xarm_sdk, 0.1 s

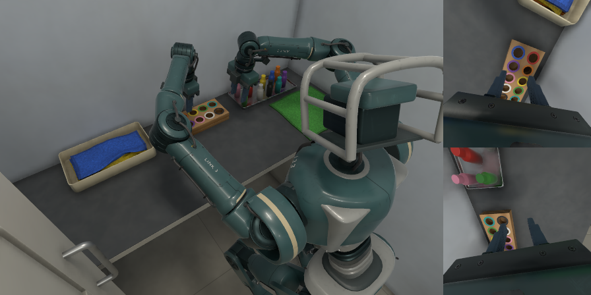R 509 -65 145, 13 4 -99, -99 -7 -13, 44. L 583 124 144, 12 4 -99, 99 8 12, 44. Base. Camera -133 464 781, 55 -38 -75, -59 -81 -2
right.set_servo_cartesian([509.0, -65.4, 145.2, -172.6, 1.9, -85.6])
right.set_gripper_position(338)
left.set_servo_cartesian([582.9, 123.9, 144.2, 173.1, -1.8, 94.8])
left.set_gripper_position(343)
base.move(0.0, 0.0, 0.0)

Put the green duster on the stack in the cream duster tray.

right.set_servo_cartesian([508.8, -65.2, 145.3, -172.6, 1.8, -85.6])
left.set_servo_cartesian([582.7, 124.1, 144.3, 173.0, -1.7, 94.8])
base.move(-25.5, 5.7, -6.9)
